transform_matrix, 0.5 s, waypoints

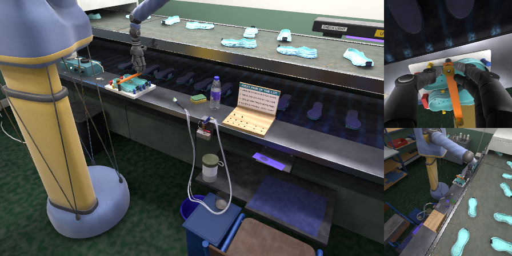R 633 -160 867, -1 0 -100, -52 -85 0, 27, tips 0 -25 177, 15 24 178, -15 24 178. Base. Camera -1010 -1080 1562, 80 24 -55, 30 -96 1
matrix: 0.851 -0.525 -0.009 0.633 -0.525 -0.851 0.004 -0.160 -0.010 0.002 -1.000 0.867; gripper: 0.027; thumb: 0.000 -0.025 0.177; index: 0.015 0.024 0.178; middle: -0.015 0.024 0.178
base: 0.000 0.000 0.000

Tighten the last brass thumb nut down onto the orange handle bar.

matrix: 0.904 0.427 -0.010 0.630 0.427 -0.904 0.002 -0.160 -0.008 -0.006 -1.000 0.864; thumb: 0.000 -0.026 0.177; middle: -0.015 0.025 0.178
